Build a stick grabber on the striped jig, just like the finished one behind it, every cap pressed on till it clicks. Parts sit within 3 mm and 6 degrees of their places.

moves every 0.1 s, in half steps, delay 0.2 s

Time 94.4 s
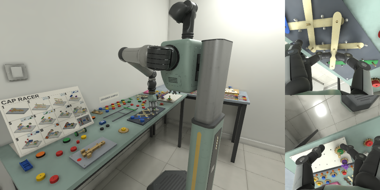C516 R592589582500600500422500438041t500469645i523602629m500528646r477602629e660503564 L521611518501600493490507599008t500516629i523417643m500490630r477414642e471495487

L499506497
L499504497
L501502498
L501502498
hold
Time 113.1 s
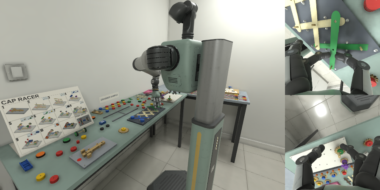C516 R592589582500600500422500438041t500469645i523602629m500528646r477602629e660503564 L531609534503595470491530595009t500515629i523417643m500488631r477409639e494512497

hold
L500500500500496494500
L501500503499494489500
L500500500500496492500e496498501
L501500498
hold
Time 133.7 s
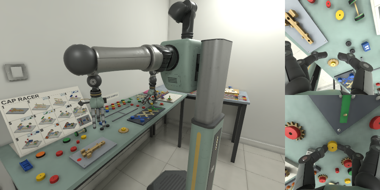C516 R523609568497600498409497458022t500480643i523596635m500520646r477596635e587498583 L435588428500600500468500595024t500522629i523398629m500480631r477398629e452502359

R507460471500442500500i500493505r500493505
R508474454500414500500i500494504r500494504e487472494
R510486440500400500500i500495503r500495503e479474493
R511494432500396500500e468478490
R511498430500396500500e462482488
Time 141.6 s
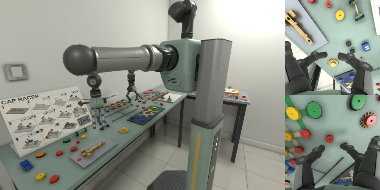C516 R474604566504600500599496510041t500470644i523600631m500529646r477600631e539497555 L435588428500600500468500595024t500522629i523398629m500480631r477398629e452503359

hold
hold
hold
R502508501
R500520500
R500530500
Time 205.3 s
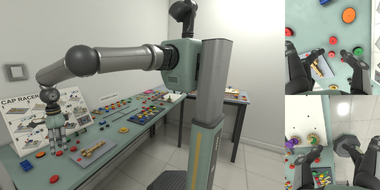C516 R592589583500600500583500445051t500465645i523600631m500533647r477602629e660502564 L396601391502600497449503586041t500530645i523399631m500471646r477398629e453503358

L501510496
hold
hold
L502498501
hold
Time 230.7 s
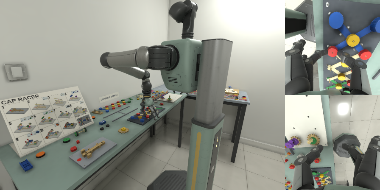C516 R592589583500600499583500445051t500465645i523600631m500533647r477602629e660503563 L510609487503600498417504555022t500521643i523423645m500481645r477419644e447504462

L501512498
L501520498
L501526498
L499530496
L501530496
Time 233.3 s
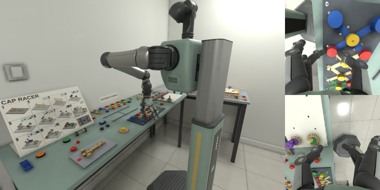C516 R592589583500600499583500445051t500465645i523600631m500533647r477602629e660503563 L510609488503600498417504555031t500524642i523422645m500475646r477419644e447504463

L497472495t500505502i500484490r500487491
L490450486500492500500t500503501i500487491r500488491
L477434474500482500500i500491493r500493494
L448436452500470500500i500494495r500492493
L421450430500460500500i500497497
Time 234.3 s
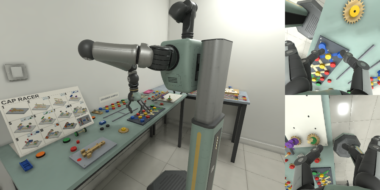C516 R592589583500600499583500445051t500465645i523600631m500533647r477602629e660503563 L481592463504600500401504510041t500530645i523400632m500471646r477400632e433491413

L395500405497454501500r500497498
L395500405498454499500
L394502404500454500500r500497497
L395500405499454502500r500499499
L397500405497454501500
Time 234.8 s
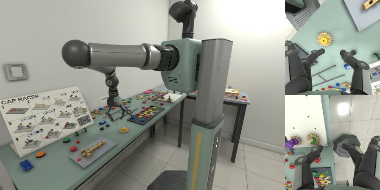C516 R592589583500600499583500445051t500465645i523600631m500533647r477602629e660502563 L452592437504600502406505467041t500530645i523400632m500471646r477398630e447500366

L395500407497454501500
L393500406499452502500
L399504408499452502500
L407510415497454503500e510492486
L421526430497458503500
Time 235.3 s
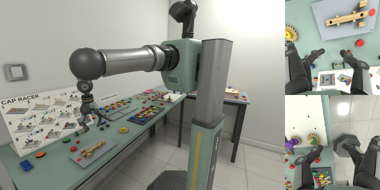C516 R592589583500600499583500445051t500465645i523600631m500533647r477602629e660502564 L424593412504600504429505430041t500530645i523400632m500471646r477398629e461506350

L441544448497462501500
L459546469499472502500
L477540480499482502500
L492526491
L499512497
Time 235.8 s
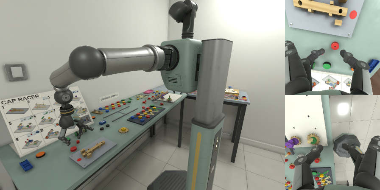C516 R592589583500600500583500445051t500465645i523600631m500533647r477602629e660503564 L409603399502600503454504411041t500530645i523400632m500471646r477398629e459505351

hold
hold
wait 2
L504498501
hold
hold
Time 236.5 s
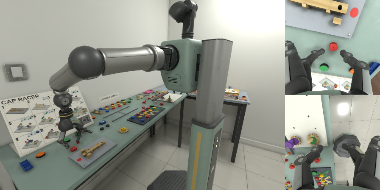C516 R592589583500600500583500445051t500465645i523600631m500533647r477602629e660503563 L409605399502600503454504411041t500530645i523400632m500471646r477398629e459505352

hold
L503510499
L503520499
L501528498
L500530500
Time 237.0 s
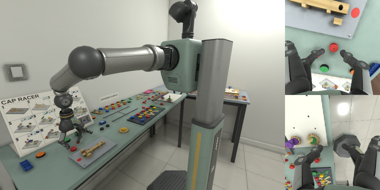C516 R592589583500600500583500445051t500465645i523600631m500533647r477602629e660503564 L409607399502600503454504411041t500530645i523400632m500471646r477398629e459505352

L500524500
L503512499
hold
L503504499t500501501
Lt500501501
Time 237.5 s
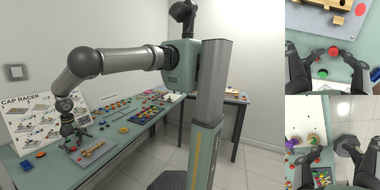C516 R592589583500600500583500445051t500465645i523600631m500533647r477602629e660503564 L409612399501600503454503411041t500530644i523400632m500471646r477398629e457505354

hold
Lt500500501i500497498m500502500
L503502499t500496500m500505500
L503500499t500492500m500508500
Lt500490500m500505500
L503500499t500495500m500505500
Lt500496500m500504500
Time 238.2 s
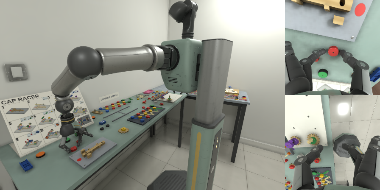C516 R592589583500600499583500445051t500465645i523600631m500533647r477602629e660503564 L409612399501600503454503411032t500526645i523398630m500477647r477398629e457505354

Lt500494498i500501501m500511497
Lt500478491i500505504m500532484r500505504
L503498499t500466482i500506505m500547468r500506505
L503488499t500465481i500506505m500547467r500506505
L504474501t500465481i500506505m500547468r500506505
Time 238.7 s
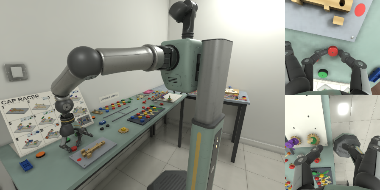C516 R592589583500600500583500445051t500465645i523600631m500533647r477602629e660503564 L409612399502600503454503411023t500522644i523400631m500481646r477400631e457505353

L510452507500504500500t500466482i500506505r500506505
L520432517500512500500i500507505r500507505
L543430538500522500500t500467483i500507504m500547469r500506504
L565438560500532500500e505502497
L583456578500538500500i500505503m500546469r500504502e494504506
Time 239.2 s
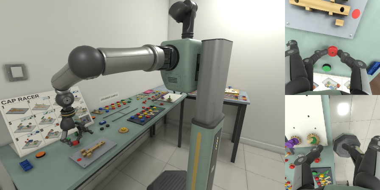C516 R592589583500600500583500445051t500465645i523600631m500533647r477602629e660503564 L412600402502600503449504414022t500521644i523410639m500481645r477409639e461504350

L594472588500538500500i500507504r500504502
L601486592501540498500r500504502
L599494591501540498500i500504502r500505502
L601500592501540498500
L601500592501538498500t500468483i500502500r500505502
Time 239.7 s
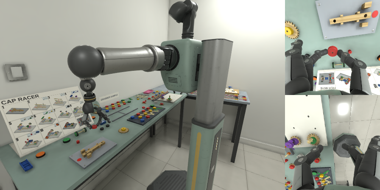C516 R592589583500600500583500445051t500465645i523600631m500533647r477602629e660503564 L436591424502600502422503438022t500521644i523419644m500481645r477416642e454503356

L601498592501538498500e431484600
L599498591501540498500i500502501r500503501e434480624
L599498591501540498500e437470644
L600498590501538498500e451468665
L598498589502538501500e468476677
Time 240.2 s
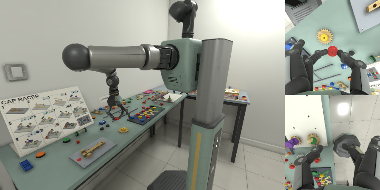C516 R592589583500600499583500445051t500465645i523600631m500533647r477602629e660503563 L466592452503600500403503475022t500521644i523421645m500481645r477422645e437498387

L600500590502540501500e488490682
L599498591501538498500e509488681
L599498591501538498500e532472680
L599498591501540498500e550476668
L598500589503540499500e565494650
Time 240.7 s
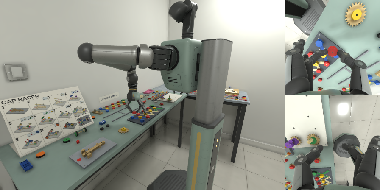C516 R592589583500600499583500445051t500465645i523600631m500533647r477602629e660502563 L490591474503600499400503507022t500521644i523422645m500481645r477423645e436492437

L592504581503540499500
L581510571501538498500
L568524559501536498500
L551538545502530501500
L531542528502520501500
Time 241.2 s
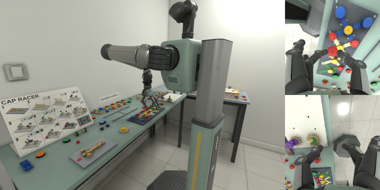C516 R592589583500600499583500445051t500465645i523600631m500533647r477602629e660503563 L515593497503600498410504543022t500521644i523422645m500481645r477423645e453494471

L519538514502514501500
L507524504
L500512500
L499502497501500498500
hold
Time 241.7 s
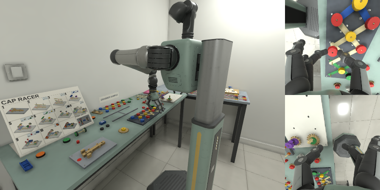C516 R592589583500600499583500445051t500465645i523600631m500533647r477602629e660503563 L522603503502600498417503555022t500521644i523422645m500481645r477423645e459500477

hold
hold
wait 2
L499500496
hold
L499500496
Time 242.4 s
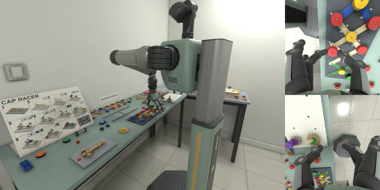C516 R592589583500600499583500445051t500465645i523600631m500533647r477602629e660503563 L521603503503600498417504555022t500521644i523422645m500481645r477423645e459500477

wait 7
L496500499
L494504500
L496508499
L499510497
L501512498
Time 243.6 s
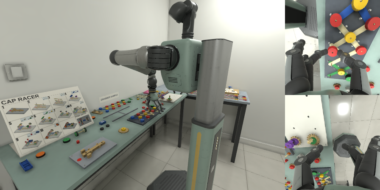C516 R592589583500600499583500445051t500465645i523600631m500533647r477602629e660503563 L521604503503600498417504555022t500521644i523422645m500481645r477423645e458501476

L501512498e505502506
L499512497
L499512496
L501510496
L501508498
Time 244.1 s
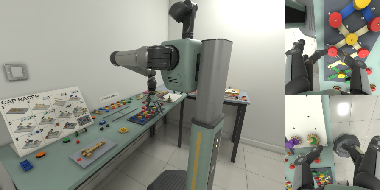C516 R592589583500600499583500445051t500465645i523600631m500533647r477602629e660503563 L520608503503600498417504555022t500521644i523422645m500481645r477423645e459503477

hold
hold
L499512497
L499522497
L499526497t500467483m500548468
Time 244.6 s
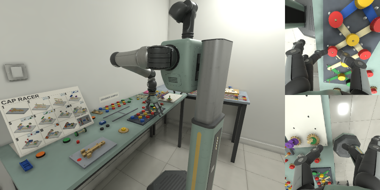C516 R592589583500600499583500445051t500465645i523600631m500533647r477602629e660503563 L521609503503600498417504556022t500521643i523422645m500481645r477423645e459504477

L499532496t500466481m500550465
L501530496t500466481m500551463
hold
L502524494
L502520494
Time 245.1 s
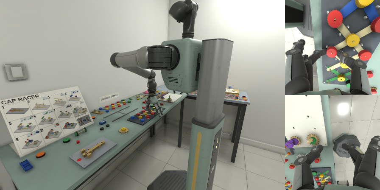C516 R592589583500600500583500445051t500465645i523600631m500533647r477602629e660502564 L520610504503600499417503555022t500518642i523422645m500479645r477423645e459504477

L502512494
L502504494
L499498496
L499494496
L499492496
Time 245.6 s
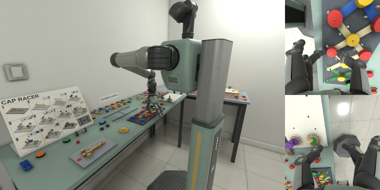C516 R592589583500600499583500445051t500465645i523600631m500533647r477602629e660503564 L520610504503600498417504555022t500519642i523422645m500479645r477423645e459504477

L501492496
L501494498
hold
hold
hold
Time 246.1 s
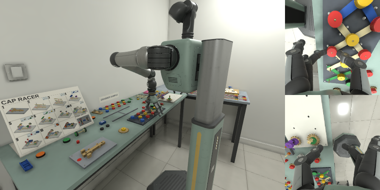C516 R592589583500600499583500445051t500465645i523600631m500533647r477602629e660503563 L520608504503600498417504555022t500519642i523422645m500480645r477423645e459503477

L501502498t500481492m500531486
L501504498t500501500m500501500
Lm500500501
L499500496m500500499
L499500496t500500499m500500499
Lt500501500i500498499m500500499r500498499
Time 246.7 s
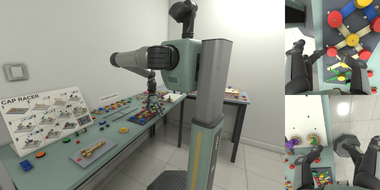C516 R592589583500600499583500445051t500465645i523600631m500533647r477602629e660503563 L520609504503600498417504555027t500522643i523422645m500477646r477423645e459504477

L501500498t500505500i500496498m500496500r500495498
L501498498t500508501i500486492m500494500r500486493
L501486498t500508502i500484490m500495501r500483491
L498470499500504500500t500505502i500487491r500487491
L492458512500520500500i500488491r500489492
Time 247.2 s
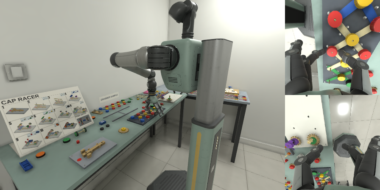C516 R592589583500600499583500445051t500465645i523600631m500533647r477602629e660503563 L520608504503600498417504555038t500528644i523411639m500472646r477410639e459503477

L485456529500542500500r500496496e507448504
L473468561502570501500r500492493e521438515
L460482588502590501500i500497498r500495496e536450526
L454492603500600500500e541460529
L450498606500602500500i500499499
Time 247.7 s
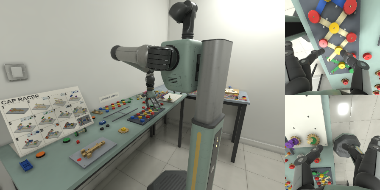C516 R592589583500600499583500445051t500465645i523600631m500533647r477602629e660502563 L513599519501600497461503592042t500530645i523398630m500471647r477397629e462490479

L452498600502602501500
L461498586502600501500r500499499
L470506564502586501500i500497497
L479518542502562501500i500497497e523526520
L490522520503536499500i500496496e501540509
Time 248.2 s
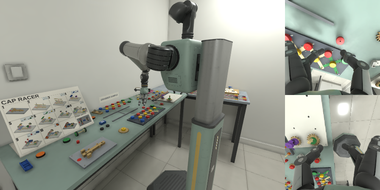C516 R592589583500600499583500445051t500465645i523600631m500533647r477602629e660503563 L503600542498600496541504591042t500531645i523400632m500471647r477399630e476485488

L496520505503514499500i500497497r500498498e497530503
L496510499502504501500i500497498e497520501
L499502496
hold
hold
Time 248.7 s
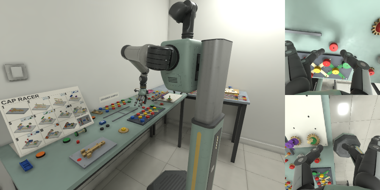C516 R592589583500600499583500445051t500465645i523600631m500533647r477602629e660503563 L502604545498600497555503583042t500531645i523399630m500471647r477399631e475492489

L501500498
L501510498
L503520497
L503530497e505534506
L503532499e499544504
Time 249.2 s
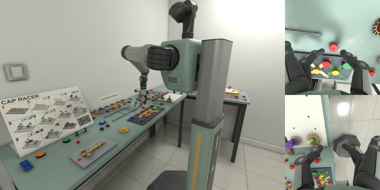C516 R592589583500600499583500445051t500465645i523600631m500533647r477602629e660503563 L502607545498600497555503583042t500531645i523398629m500471647r477399631e476493489

L501524496
L501512496
L499504497
hold
hold
